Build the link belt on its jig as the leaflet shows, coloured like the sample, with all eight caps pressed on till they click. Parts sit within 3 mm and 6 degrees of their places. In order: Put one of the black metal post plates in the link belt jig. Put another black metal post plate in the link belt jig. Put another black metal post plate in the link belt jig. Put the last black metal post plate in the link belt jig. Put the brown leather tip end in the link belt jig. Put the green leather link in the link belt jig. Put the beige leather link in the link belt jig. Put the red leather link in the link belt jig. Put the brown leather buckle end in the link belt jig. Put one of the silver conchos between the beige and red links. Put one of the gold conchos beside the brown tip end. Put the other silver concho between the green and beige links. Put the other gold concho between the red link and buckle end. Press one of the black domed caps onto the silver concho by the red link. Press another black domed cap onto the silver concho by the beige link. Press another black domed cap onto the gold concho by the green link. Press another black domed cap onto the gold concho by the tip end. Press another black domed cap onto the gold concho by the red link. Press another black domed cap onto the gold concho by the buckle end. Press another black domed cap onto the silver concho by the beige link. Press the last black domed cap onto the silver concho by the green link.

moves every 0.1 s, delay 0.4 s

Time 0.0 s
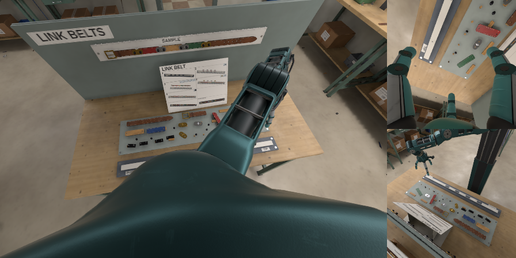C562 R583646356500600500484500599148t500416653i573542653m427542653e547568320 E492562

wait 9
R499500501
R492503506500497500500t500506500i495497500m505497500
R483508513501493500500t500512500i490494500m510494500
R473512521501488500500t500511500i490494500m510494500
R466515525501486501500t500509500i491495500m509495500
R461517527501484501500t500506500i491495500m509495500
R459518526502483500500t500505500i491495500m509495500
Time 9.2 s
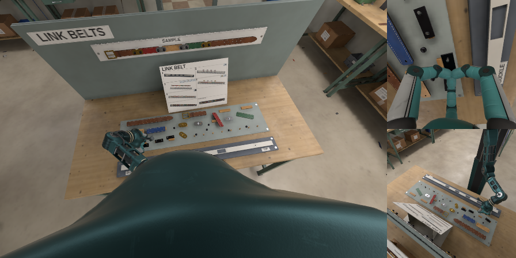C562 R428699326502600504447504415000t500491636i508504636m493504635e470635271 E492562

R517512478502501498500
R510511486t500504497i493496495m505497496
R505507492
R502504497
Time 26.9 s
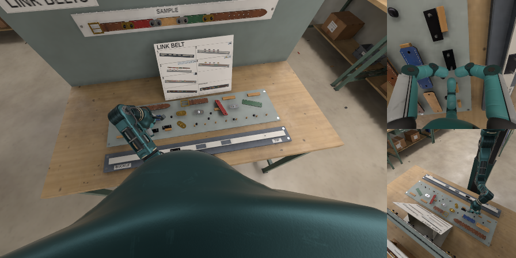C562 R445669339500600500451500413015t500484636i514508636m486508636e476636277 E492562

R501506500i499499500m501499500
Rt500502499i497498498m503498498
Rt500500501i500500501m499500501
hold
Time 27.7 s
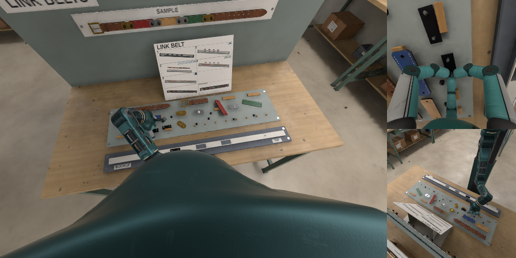C562 R445674339500600500451500413010t500486636i512507636m489507636e477637276 E492562

Rt500500499i499500500m504497500
Rt500502498i497498498m503499498
Rt500504496i493496494m506497494
Rt500507495i491495492m508496492
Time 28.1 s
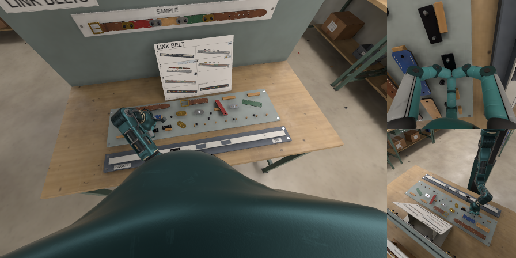C562 R445674339500600500451500413002t500491637i509505637m492505637e477637276 E492562

Rt500505497i493496495m506497495
hold
hold
R500496500t500505497i493496495
R500493500m506496495
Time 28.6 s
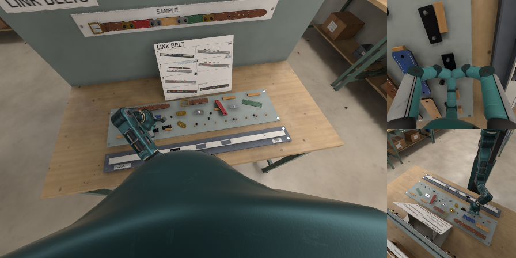C562 R445674339500600500451500413000t500492636i508505636m493504636e477637276 E492562

R499490500t500505496i493495494
R501488499
R506484498i492495494m507496494
R514482495
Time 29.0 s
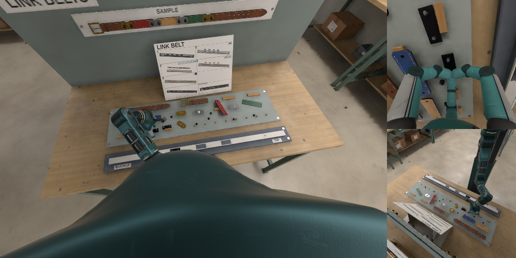C562 R445674339500600500451500413000t500492636i508505636m493504636e477637276 E492562

R527486490499500499500
R539493486499501498500t500506496i492495493
R547498483498501497500i491494493m508495494
R550500482498500496500i491494492m509495493
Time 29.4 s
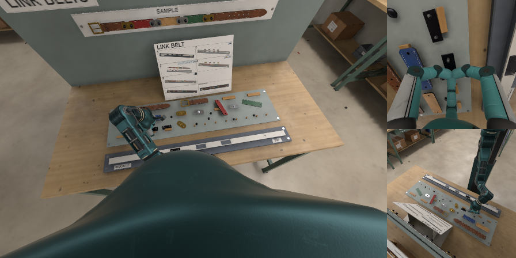C562 R446669339500600500451500413000t500492636i508505636m493504636e477636277 E492562

R551500481498500495500
R551500481497500495500
R550500481497500495500
R550500482498500495500
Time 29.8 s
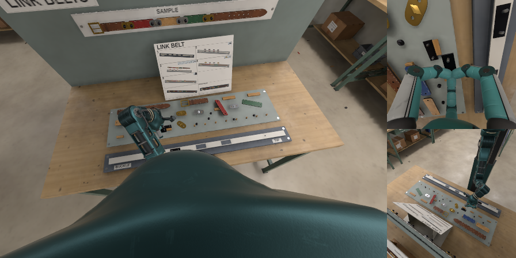C562 R460665334502600499450500413000t500492636i508505636m493504636e484640272 E492562

R551501482498501495500
R549502482498501496500
R541507485
R532511488499500498500
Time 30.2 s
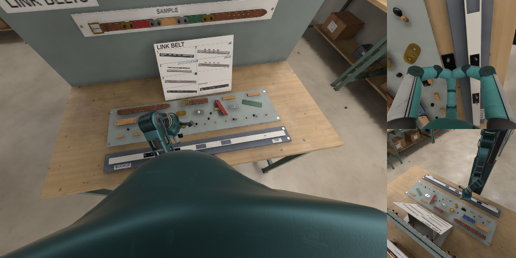C562 R481665326508600496450500413000t500492636i508505636m493504636e493643264 E492562

R521511492
R511508496
R505504499
R502502500
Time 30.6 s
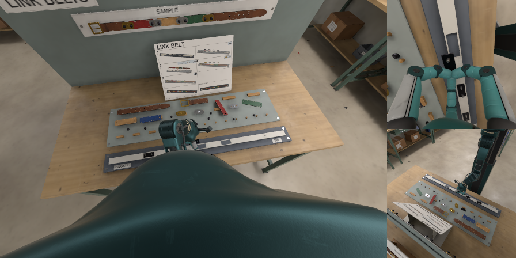C562 R501666319512599494449500414000t500492636i508505636m493504636e499645254 E492562

hold
hold
hold
hold
